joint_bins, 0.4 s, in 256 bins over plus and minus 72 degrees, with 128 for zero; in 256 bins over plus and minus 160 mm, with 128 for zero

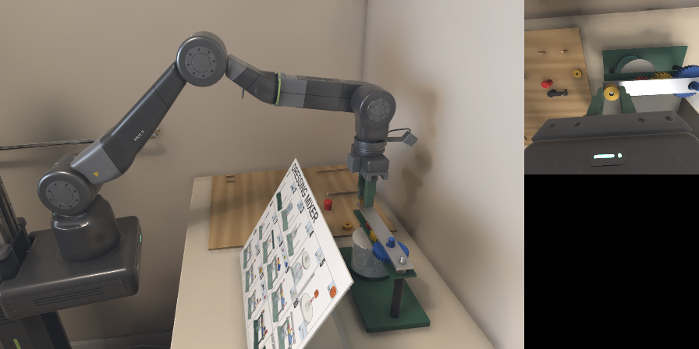R joints 10 58 41 0 81 -4, 727 -185 171, 0 -1 -100, -11 -99 1, 27. Torso joints 531. Base. Camera 333 -893 632, 19 88 -44, 97 -23 -5

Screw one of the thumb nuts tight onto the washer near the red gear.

128 129 127 128 130 212 50 128 128 128 128
